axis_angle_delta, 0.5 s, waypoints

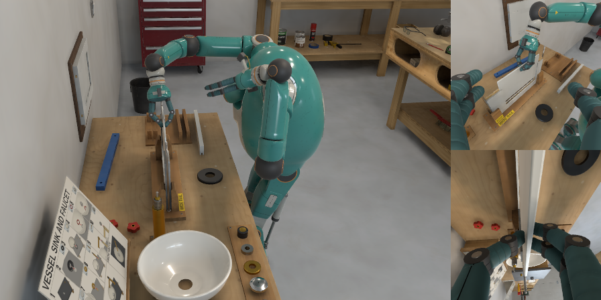R 440 180 273, -14 46 -88, -98 -19 6, 0, tips 0 -7 145, 12 10 146, -12 9 147. L 224 346 502, 67 -59 -45, -66 -75 -1, 110, tips 0 64 146, 12 -63 147, -12 -63 147. Base. Camera 299 1714 1069, -6 -86 -51, -100 5 3

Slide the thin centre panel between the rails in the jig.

right position: -0.1 -0.1 -4.2; rotation: 0.44 -0.54 -0.72 0.1; thumb: 0.0 2.6 -1.6; index: 0.0 -2.0 -1.0; middle: 0.0 -2.1 -1.0
left position: 0.0 0.0 0.0; thumb: 0.0 0.0 0.0; index: 0.0 0.0 0.0; middle: 0.0 0.1 0.0
base: 0.0 0.0 0.0
